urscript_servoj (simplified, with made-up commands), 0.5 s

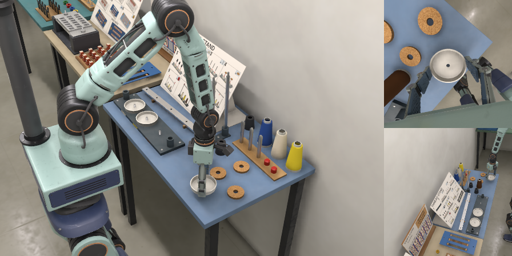R joints 14 42 3 128 -12 10 36, 385 -74 55, 0 0 -100, -60 -80 0, 87. Torso joints 437. Base. Camera -187 -1024 1151, 38 69 -62, 87 -49 0
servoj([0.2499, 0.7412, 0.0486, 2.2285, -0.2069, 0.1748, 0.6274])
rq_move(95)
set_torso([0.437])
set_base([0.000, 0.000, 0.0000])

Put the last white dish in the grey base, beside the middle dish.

servoj([-0.0956, 0.6647, 0.0359, 2.2612, -0.1053, 0.2186, 0.8639])
rq_move(105)
set_base([0.000, 0.000, -0.0001])
